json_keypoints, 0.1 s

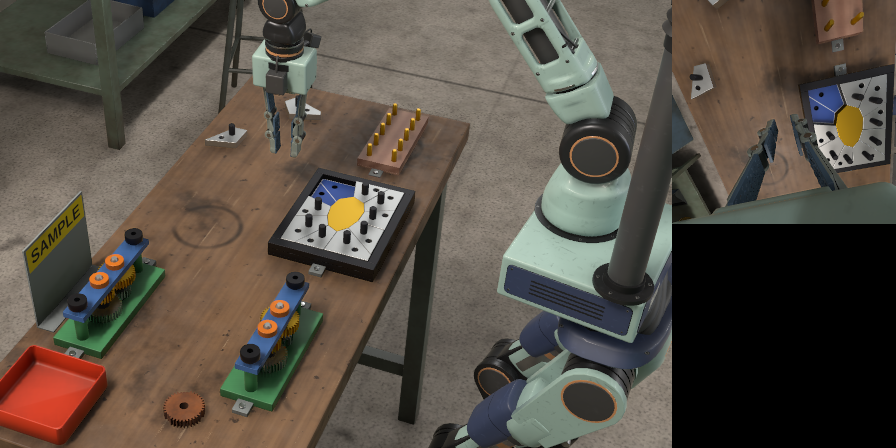R 551 63 105, 0 -3 -100, -98 -21 0, 25. Base. Camera -248 1374 1126, 37 -70 -62, -87 -49 3
{"arm": {"points": [550.6, 65.9, 224.7, 573.0, 67.5, 104.7, 528.9, 58.0, 104.8]}, "base": [0.0, 0.0, 0.000]}

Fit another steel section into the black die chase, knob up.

{"arm": {"points": [601.6, 40.2, 224.9, 624.3, 46.2, 105.1, 583.8, 26.1, 105.0]}, "base": [-0.2, 0.2, 0.000]}
